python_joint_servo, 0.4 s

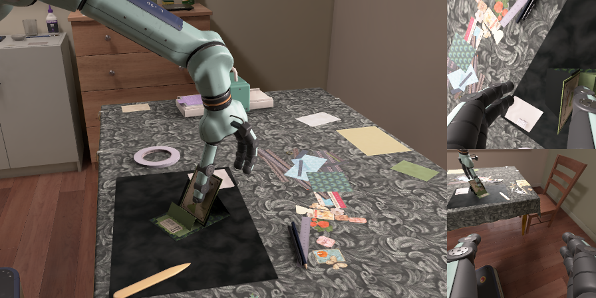R joints -23 18 -9 142 107 25 -75, 474 17 237, 38 66 -65, 87 -50 -1, 152, tips 0 -92 177, 15 90 178, -15 90 178. L joints 15 52 -67 82 20 51 21, 404 794 84, -11 25 -96, 33 -90 -28, 112, tips 0 110 167, 15 -24 178, -15 -26 178. Torso joints 482. Camera 1233 421 549, -84 35 -41, 39 92 -1
right.servo_j([-0.398, 0.311, -0.158, 2.476, 1.873, 0.433, -1.315])
right.gripper.move(0.152)
right.move_thumb(0.000, -0.092, 0.177)
right.move_index(0.015, 0.090, 0.178)
right.move_middle(-0.015, 0.090, 0.178)
left.servo_j([0.261, 0.909, -1.164, 1.423, 0.351, 0.898, 0.374])
left.gripper.move(0.112)
left.move_thumb(0.000, 0.110, 0.167)
left.move_index(0.015, -0.024, 0.178)
left.move_middle(-0.015, -0.026, 0.178)
torso.move(0.482)

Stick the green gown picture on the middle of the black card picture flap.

right.servo_j([-0.398, 0.313, -0.159, 2.476, 1.875, 0.435, -1.319])
left.servo_j([0.157, 0.851, -1.252, 1.463, 0.300, 0.967, 0.366])
left.gripper.move(0.113)
left.move_thumb(0.000, 0.111, 0.167)
